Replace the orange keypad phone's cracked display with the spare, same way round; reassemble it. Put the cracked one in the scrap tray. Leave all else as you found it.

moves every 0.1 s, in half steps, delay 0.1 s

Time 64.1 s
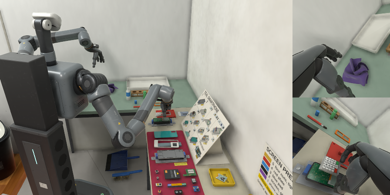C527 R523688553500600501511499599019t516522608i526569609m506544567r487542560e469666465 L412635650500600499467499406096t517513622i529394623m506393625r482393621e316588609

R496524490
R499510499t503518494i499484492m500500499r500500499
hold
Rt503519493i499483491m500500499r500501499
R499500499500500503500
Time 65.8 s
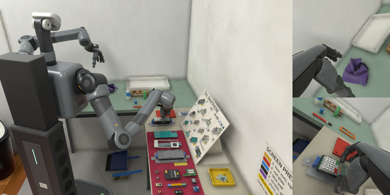C527 R523694552494600501511500599019t516522608i526569610m506545564r486543557e467667465 L412636650500600500467499406096t517513622i529394623m506393625r482393621e316588609

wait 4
Rt502512496i499489495
Rt500501500i500499500
Rt500499500i500501500
Rt500498500i500502500
Rt500497500i500503500
Rt500497500i500504500m500500502r500499501
Rm500499505r500499505
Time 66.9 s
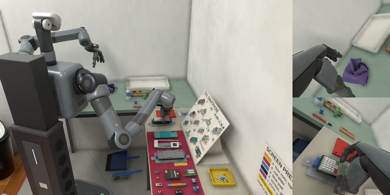C527 R523693552494600501511500599022t516520609i526571610m506545564r486543557e467667465 L412636650500600499467499406096t517513622i529394623m506393625r482393621e316588609

Rt501499499i500502499m500500506
R500488503t501500499m500500506r500499505
R500466508m500500505r500499505
R500460531t500496500i500504500m500499504r500499505
R500474565m500499503
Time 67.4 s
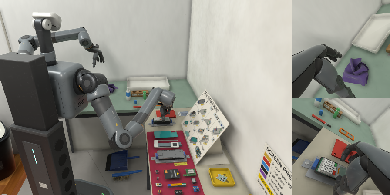C527 R523689553494600501511500599024t517519608i526574609m506544572r487541564e471666467 L412636650500600499467499406096t517513622i529394623m506393625r482393621e316588609

R502490592500500497500m500500502
R503498602
R500498602500500497500
R500498602500500494500
R500498602
